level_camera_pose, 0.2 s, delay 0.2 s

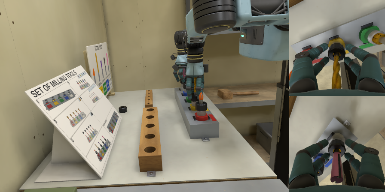R 195 258 1105, 0 100 0, 79 0 61, 37, tips 19 -26 131, 19 26 131, -19 27 131, -19 -26 131. L 187 258 805, 0 100 0, 38 0 92, 37, tips 18 27 130, 19 -27 131, -19 -27 131, -19 26 131. Base. Camera 376, -3 29 96, 100 9 0
R549565526500600500579500561037t500500500i500500500m500500500r500500500 L547564451500600500538500592037t500500500i500500500m500500500r500500500 B500500500

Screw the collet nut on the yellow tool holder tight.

R549565526500600500580500559020t500510500i500490500m500495500r500505500 L547565451500600500540500592021t500490500i500510499m500510500r500495500
